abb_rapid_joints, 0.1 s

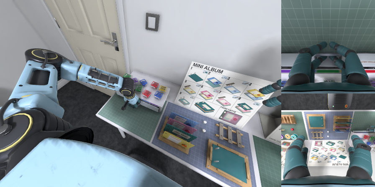R joints 157 52 -120 109 -46 103 141, 357 -220 1231, 0 0 -100, 0 100 0, 112, tips 19 -66 131, 19 66 131, -19 66 131, -19 -66 131. L joints 92 61 -122 120 65 -59 -24, 414 239 824, 17 0 -99, 1 100 0, 4, tips 19 10 131, 19 -10 131, -19 -10 131, -19 10 131. Torso joints 706. Base. Head 27 52. Camera 121 34 1399, 55 28 -79, 45 -89 0
T_ROB_R: MoveAbsJ [157.2,51.6,-119.7,108.6,-45.6,103.3,141.5], vmax, fine, tool0;
T_ROB_R: g_MoveTo 111.7;
T_ROB_R: Set_thumb [18.6,-65.9,131.1];
T_ROB_R: Set_index [18.6,65.8,131.2];
T_ROB_R: Set_middle [-18.6,65.8,131.2];
T_ROB_R: Set_ring [-18.6,-65.7,131.2];
T_ROB_L: MoveAbsJ [92.4,60.7,-122.5,119.7,64.9,-59.1,-23.5], vmax, fine, tool0;
T_ROB_L: g_MoveTo 4.2;
T_ROB_L: Set_thumb [18.6,10.2,131.3];
T_ROB_L: Set_index [18.6,-10.2,131.1];
T_ROB_L: Set_middle [-18.6,-10.1,131.1];
T_ROB_L: Set_ring [-18.6,10.1,131.1];
Set_torso [705.5];
Set_base [0.0,0.0,0.0];
Set_head [26.9,52.0];

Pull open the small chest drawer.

T_ROB_R: Set_index [18.6,65.7,131.2];
T_ROB_R: Set_middle [-18.6,65.7,131.2];
T_ROB_L: MoveAbsJ [93.2,63.2,-123.1,123.8,70.4,-63.3,-25.3], vmax, fine, tool0;
T_ROB_L: g_MoveTo 3.9;
T_ROB_L: Set_thumb [18.6,10.1,131.3];
T_ROB_L: Set_index [18.6,-9.5,130.7];
T_ROB_L: Set_middle [-18.6,-9.5,130.8];
T_ROB_L: Set_ring [-18.6,9.5,130.7];
Set_base [0.1,0.0,0.0];
